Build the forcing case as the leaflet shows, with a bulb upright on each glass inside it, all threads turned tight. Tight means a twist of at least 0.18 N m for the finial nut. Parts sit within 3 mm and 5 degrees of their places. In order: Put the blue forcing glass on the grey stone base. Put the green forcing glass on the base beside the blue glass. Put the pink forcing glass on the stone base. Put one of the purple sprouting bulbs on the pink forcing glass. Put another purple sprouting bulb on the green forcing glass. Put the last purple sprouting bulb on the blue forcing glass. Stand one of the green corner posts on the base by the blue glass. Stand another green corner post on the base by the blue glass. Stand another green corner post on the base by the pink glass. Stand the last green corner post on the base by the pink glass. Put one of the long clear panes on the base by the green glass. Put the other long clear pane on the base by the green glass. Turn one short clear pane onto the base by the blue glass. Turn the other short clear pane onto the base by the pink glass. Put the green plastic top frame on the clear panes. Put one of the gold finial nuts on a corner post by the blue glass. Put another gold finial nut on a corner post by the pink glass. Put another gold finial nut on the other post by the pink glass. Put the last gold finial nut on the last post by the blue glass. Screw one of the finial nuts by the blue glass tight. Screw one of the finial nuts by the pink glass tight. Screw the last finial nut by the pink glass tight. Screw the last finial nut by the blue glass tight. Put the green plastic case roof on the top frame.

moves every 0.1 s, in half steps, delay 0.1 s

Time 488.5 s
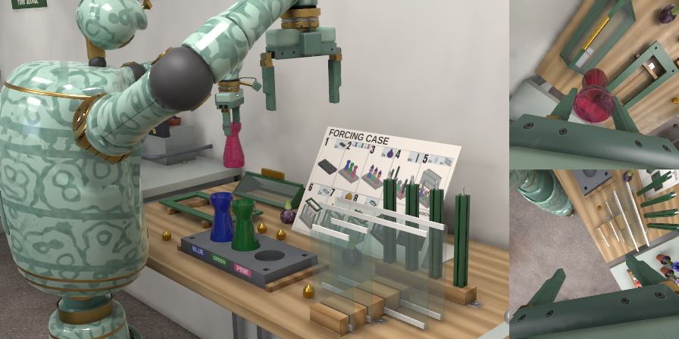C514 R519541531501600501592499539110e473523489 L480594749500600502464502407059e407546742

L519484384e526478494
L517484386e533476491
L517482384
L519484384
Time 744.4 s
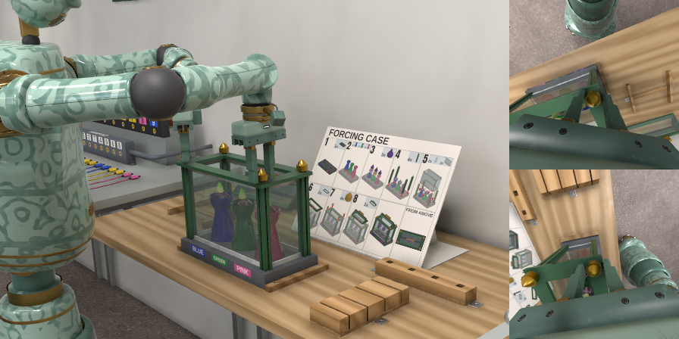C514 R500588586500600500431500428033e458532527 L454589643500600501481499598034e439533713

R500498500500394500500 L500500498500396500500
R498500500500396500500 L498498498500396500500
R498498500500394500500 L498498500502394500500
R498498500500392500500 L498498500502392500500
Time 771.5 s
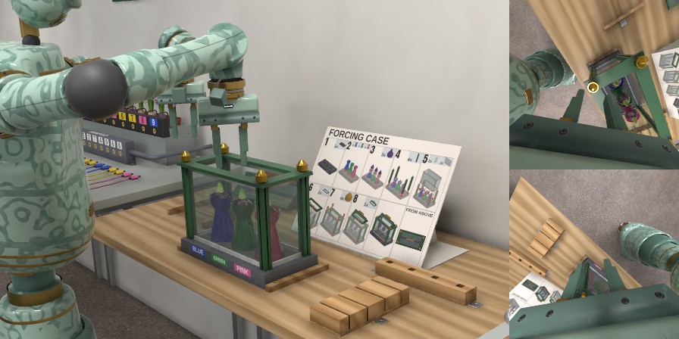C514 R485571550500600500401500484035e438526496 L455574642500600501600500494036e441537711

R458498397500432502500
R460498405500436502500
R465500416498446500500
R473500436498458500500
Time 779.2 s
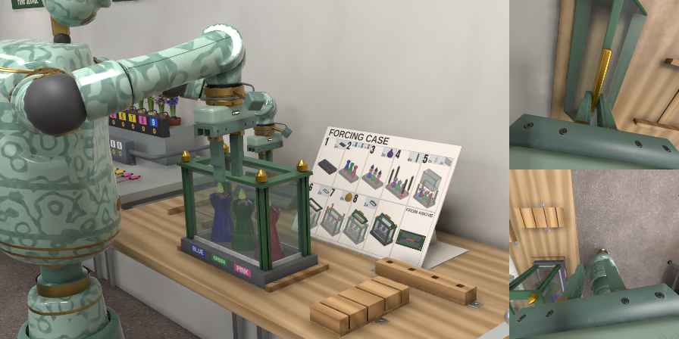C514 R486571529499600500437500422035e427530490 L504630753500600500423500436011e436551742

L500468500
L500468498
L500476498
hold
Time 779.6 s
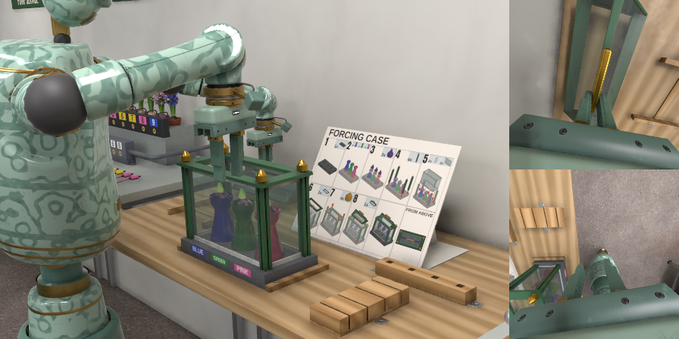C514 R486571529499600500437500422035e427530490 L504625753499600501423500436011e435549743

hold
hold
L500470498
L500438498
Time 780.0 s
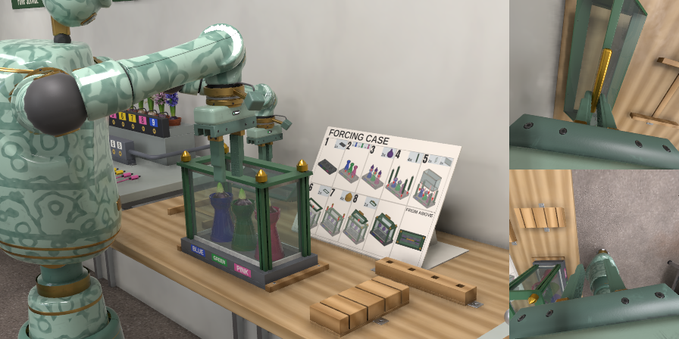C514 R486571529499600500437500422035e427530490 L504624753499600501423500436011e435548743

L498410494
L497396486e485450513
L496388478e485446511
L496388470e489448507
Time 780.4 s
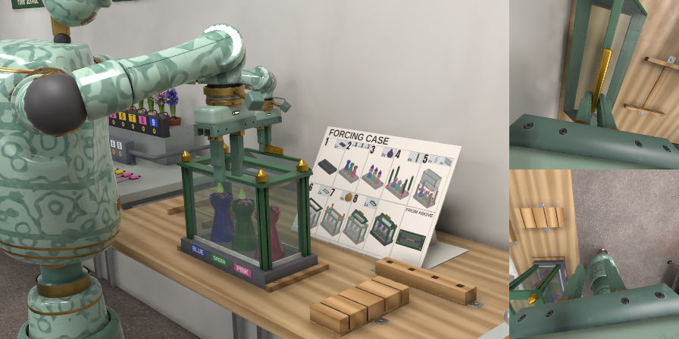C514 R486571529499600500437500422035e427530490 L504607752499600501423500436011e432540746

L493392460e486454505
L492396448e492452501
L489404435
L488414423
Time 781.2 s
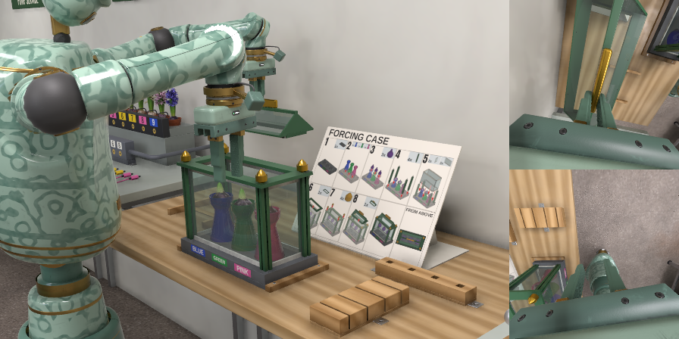C514 R486571529499600500437500422035e427529490 L500569726500600501423501436011e430521746

L483470387
L483472385
L481472387
L481472389498502498500
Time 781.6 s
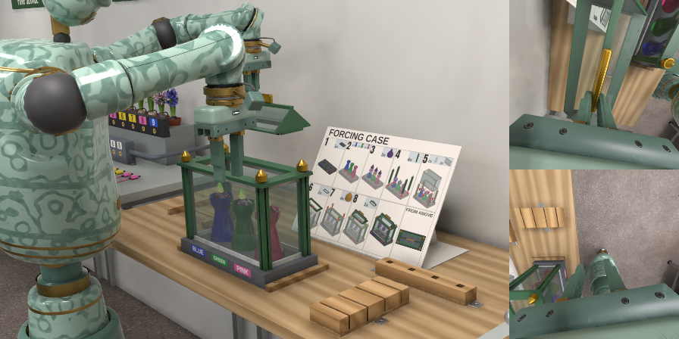C514 R486571529499600500437500422035e427529490 L496562703500600502423501436011e434515740

L481472387
L481472389
L481474389
L481474389
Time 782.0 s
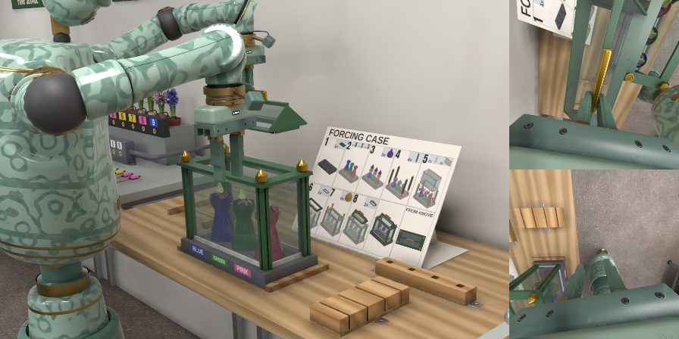C514 R486571529499600500437500422035e427529490 L492557679501600502423502437011e441507730

L481476389498502500500
L481478387
L481490389
L481502389
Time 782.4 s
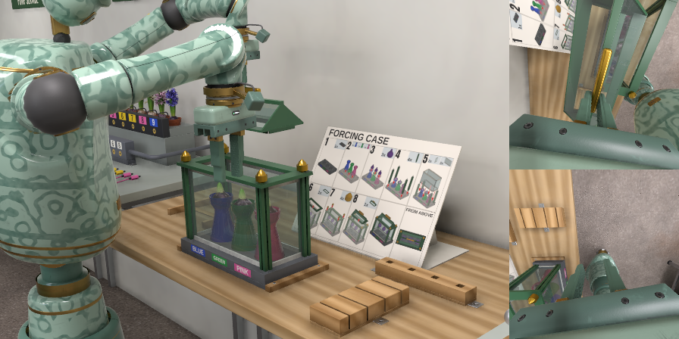C514 R486571529499600500437500422035e427529490 L488552655500600501422501437011e447500715

L482522399e524494426
L485544413e525508434
L489562441
L495568466
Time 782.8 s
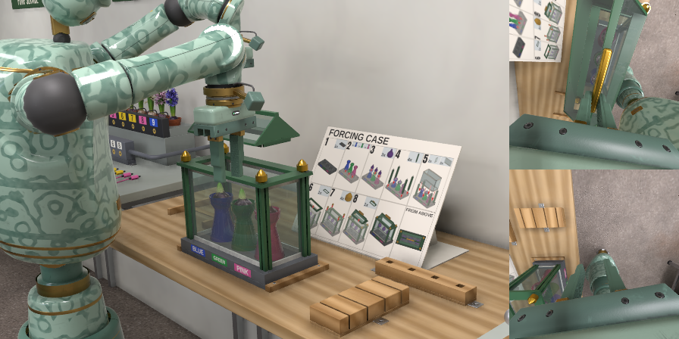C514 R486571528499600500437500422035e427530490 L484557633501600501422501437011e453499699

L497554488
L498538498
L498518502
hold
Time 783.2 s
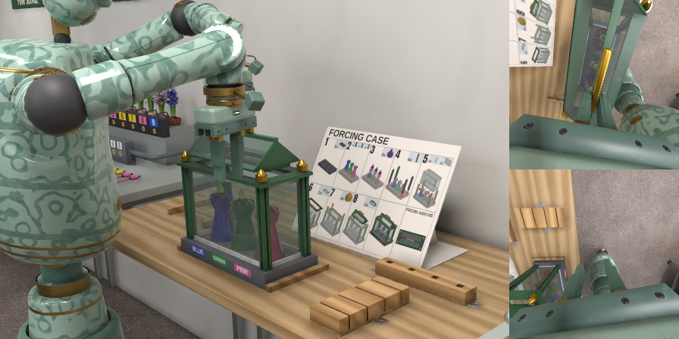C514 R486571529499600500437500422035e427530490 L483569629501600501422501437011e456505696

hold
hold
L502496500496502502500
L504496502490502505500
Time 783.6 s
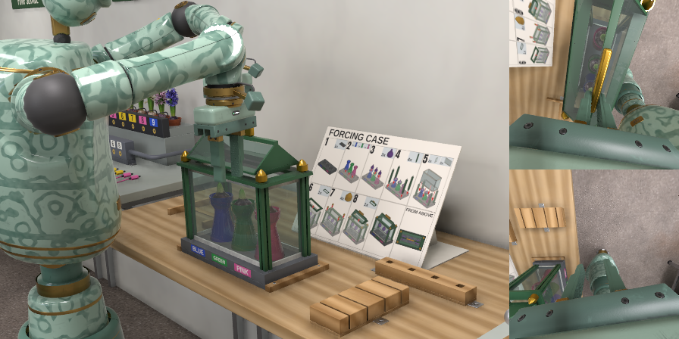C514 R486571528499600500437500422035e427530490 L483570629500600500422501438011e457506696

L504500504488500505500
L500504502
L496506502
L494502502
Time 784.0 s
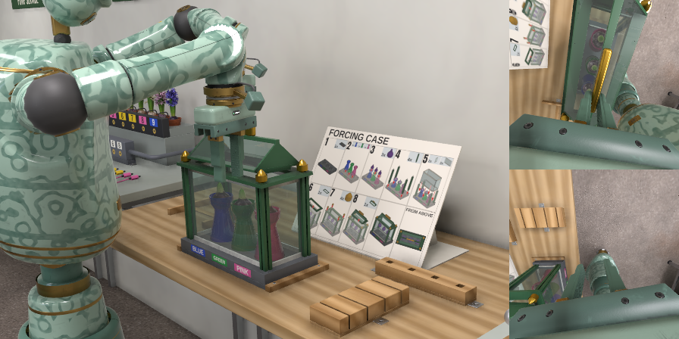C514 R486571529499600500437500422035e427530490 L484571629497600495422495438011e457508699

L494500504
L496498506500500500500
L498498504500500502500
L498500502504500504500
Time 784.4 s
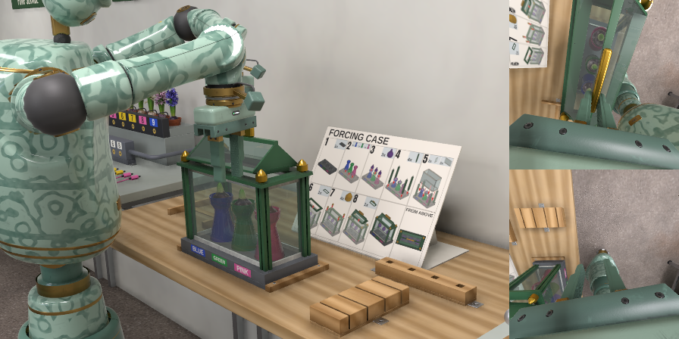C514 R486571528499600500437500422035e427530490 L484571630497600494422495438011e457508700

L500502502
L502500502
L504498504
L504498502502502500500
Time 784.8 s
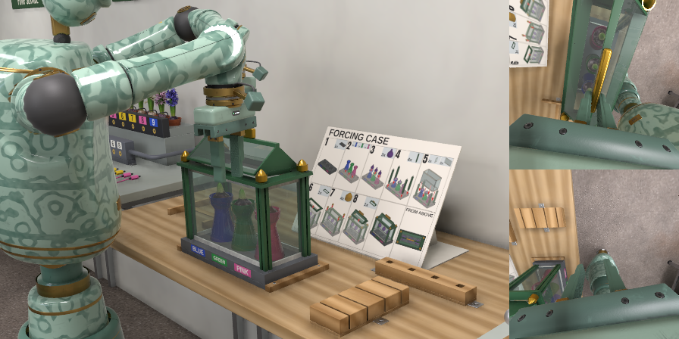C514 R486571528499600500437500422035e427530490 L484572630496600496422494438011e457509699

L502500500504502496500
L500502500505502492500
L498502498507502489500
L498504498505502492500
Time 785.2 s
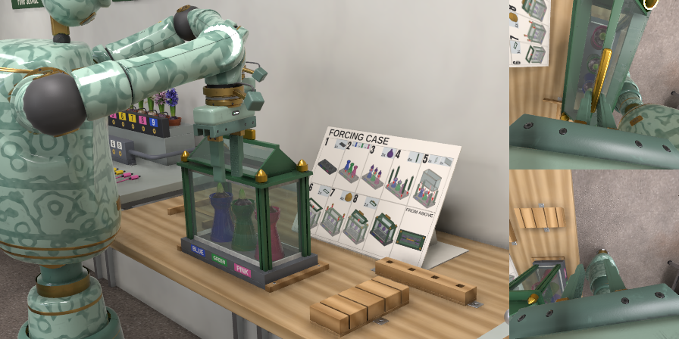C514 R486571528499600500437500422035e427530490 L484573630498600499422497438011e458508698

L498506498
L498504500
L498502500
hold
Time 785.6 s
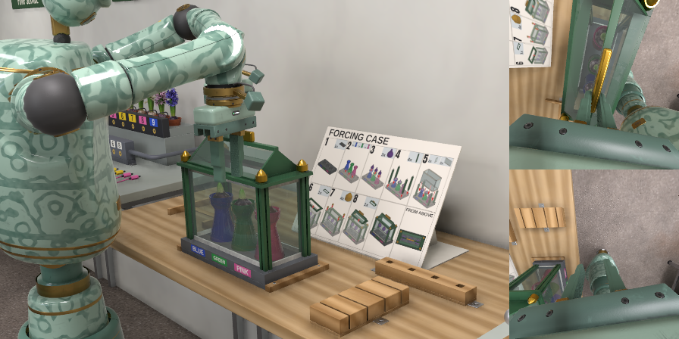C514 R486571528499600500437500422035e427530490 L484574629500600501422501438011e458508696

hold
L500498500500500500500
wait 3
L498500502500500500519
hold
hold
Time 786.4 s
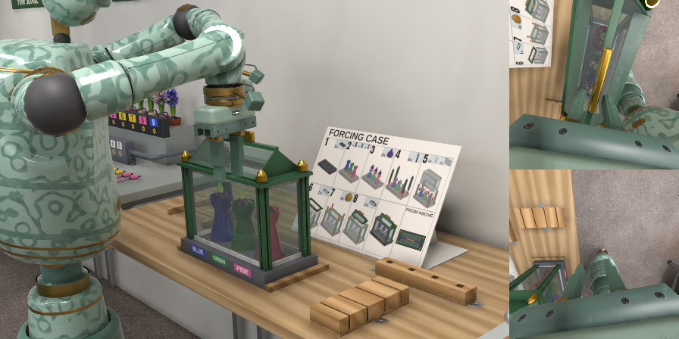C514 R486571528499600500437500422035e427530490 L484574629500600501422501438030e458508696

hold
L500494498
L500474500
L498454504
L495444518
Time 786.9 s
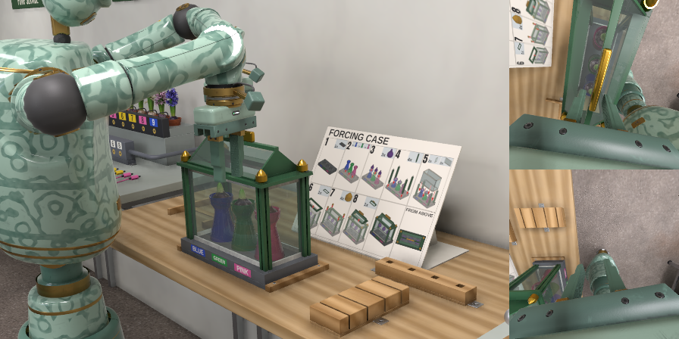C514 R486571528499600500437500422035e427530490 L484572629500600501422501438030e457507696

L491446537
L489454565
L485464585
L482474598
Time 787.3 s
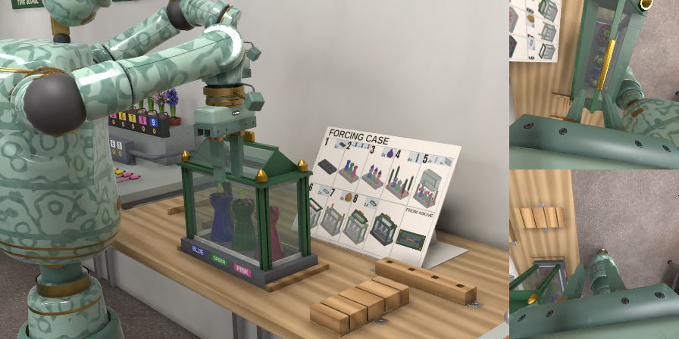C514 R486571528499600500437500422035e427530490 L482560637501600501422501438030e452501703

L482482604502502500500
L482490604
L482494606
L482496606
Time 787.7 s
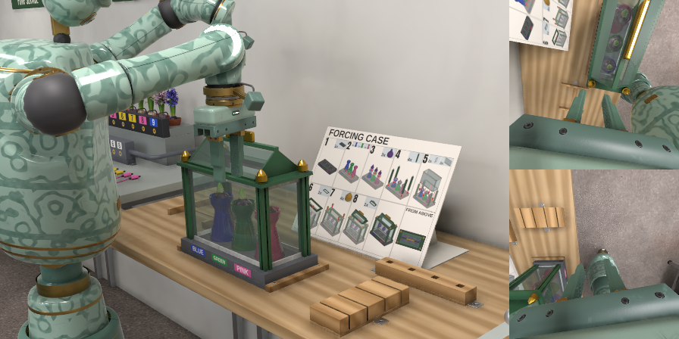C514 R486571528499600500437500422035e427530490 L479556658501600501421501438030e443501722

L482496602
L482496598
L483496590
L487496569
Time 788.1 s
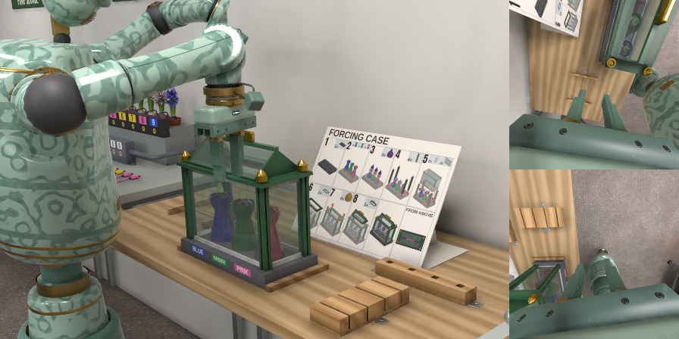C514 R486571529499600500437500422035e427530490 L476555680501600500421501438030e431505738

L491498545
L496500522
hold
hold
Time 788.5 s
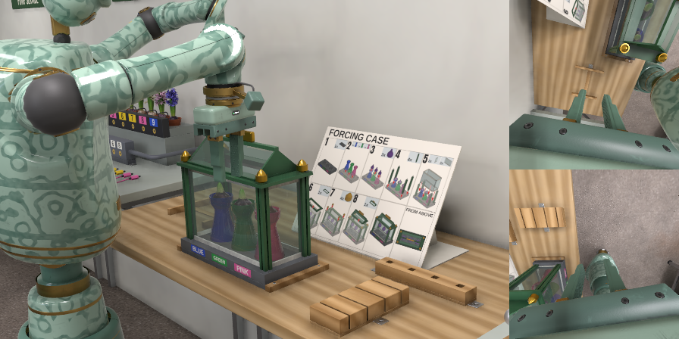C514 R486571529499600500437500422035e427530490 L474555691501600501421501438030e424508744

hold
hold
hold
hold
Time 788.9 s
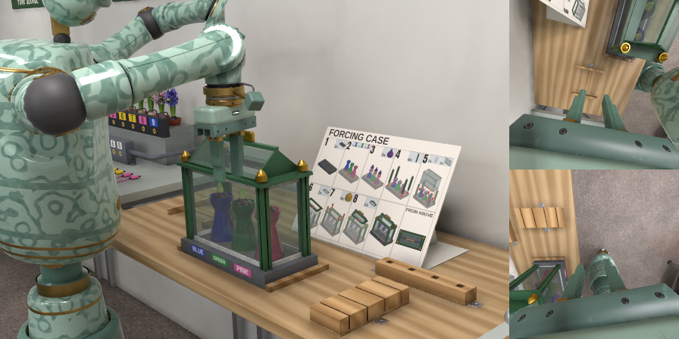C514 R486571529499600500437500422035e427530490 L474555691501600501421501438030e425508744

hold
hold
hold
hold
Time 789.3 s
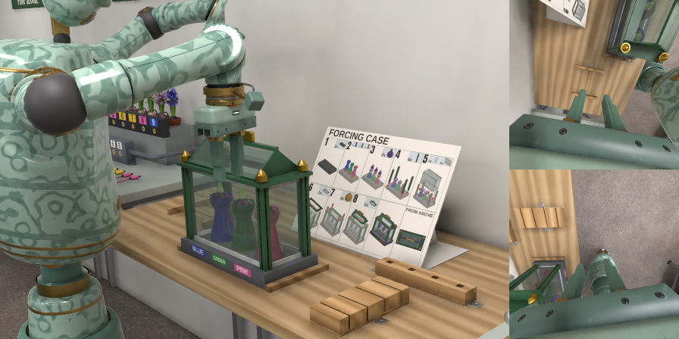C514 R486571529499600500437500422035e427530490 L474555691501600501421501438030e425508744

done
